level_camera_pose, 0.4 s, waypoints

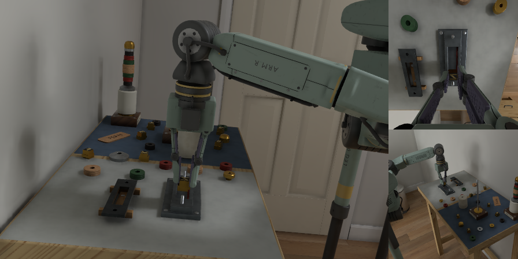R 10 292 689, 0 100 1, 100 0 -1, 17. Base. Camera 1219, 3 28 96, 100 -9 0
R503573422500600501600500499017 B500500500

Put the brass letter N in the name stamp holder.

R503574422500600501600500499010
